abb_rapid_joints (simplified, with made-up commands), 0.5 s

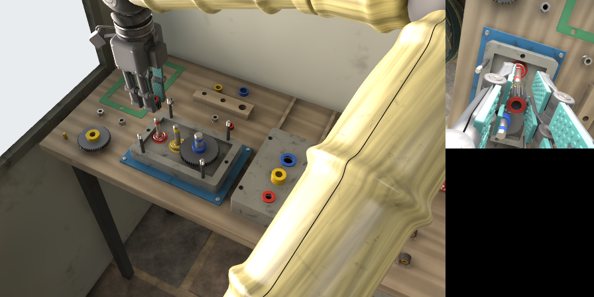R joints 126 29 59 110 -63 -71 -7, 668 -38 144, 0 -1 -100, 96 -27 0, 22. Torso joints 535. Camera 116 -295 707, 62 12 -77, 20 -98 0
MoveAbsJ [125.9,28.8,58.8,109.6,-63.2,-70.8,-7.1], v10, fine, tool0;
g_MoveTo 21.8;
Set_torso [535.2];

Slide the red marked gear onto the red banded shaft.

MoveAbsJ [125.1,28.6,58.1,110.0,-64.1,-69.5,-6.6], v40, fine, tool0;
g_MoveTo 0.0;
